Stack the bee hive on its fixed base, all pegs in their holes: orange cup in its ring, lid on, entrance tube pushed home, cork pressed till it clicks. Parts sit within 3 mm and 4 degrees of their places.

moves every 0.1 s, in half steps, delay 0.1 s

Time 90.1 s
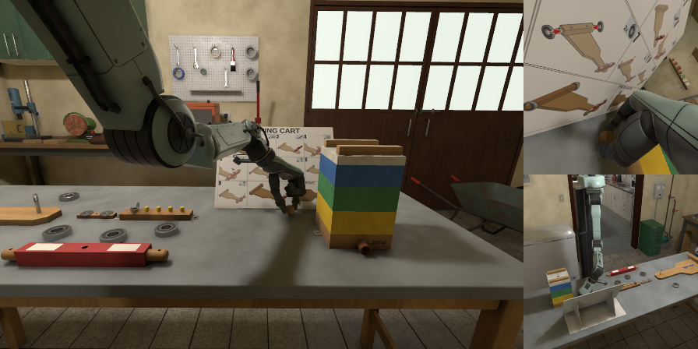C515 R522569420520594472582499557011t520534648i522575650m508552585r487548576e460506334

R500462500i502482494m500500496r500500497
R500478500m500500496r500501497
hold
Rm500500497r500501497
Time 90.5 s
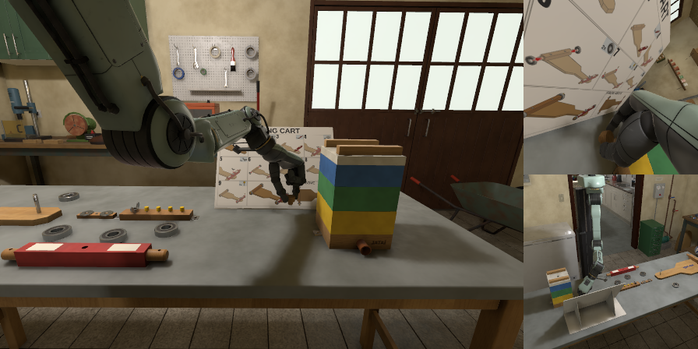C515 R522561420520594473582499557011t519534649i521575650m508553580r487549572e459506334

hold
R500496500m500501497r500501497
R502478500
R502454500500502500500
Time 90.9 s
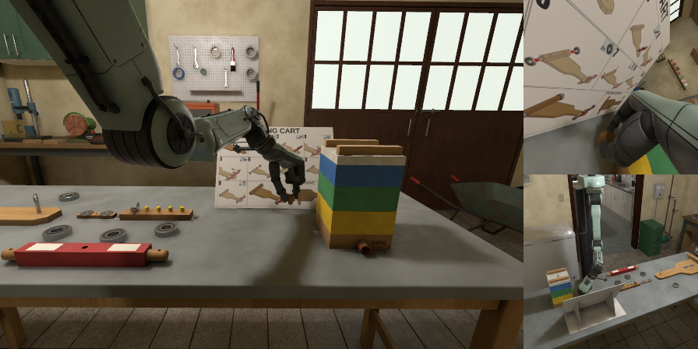C515 R522561420520594472582499557011t519534649i521575650m509553577r487550568e459506334

R504428499499506502500r500501499
R508408498499510502500
R514398499498512500500
R516398498496512501500
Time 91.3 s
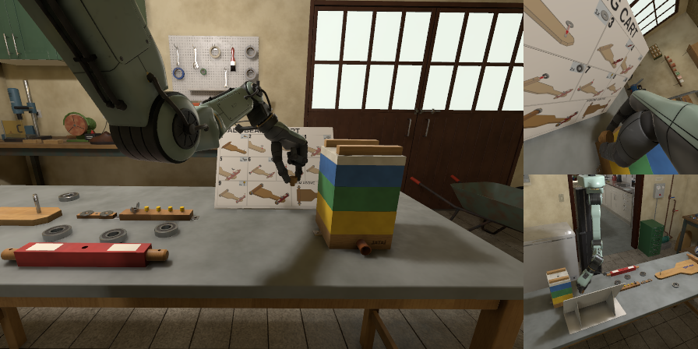C515 R523543420518594472585500553011t519534649i521575650m509554576r487551567e461505336

R522396499496514501500
R529398499496514501500
R536400495497512503500
R545404489497512503500
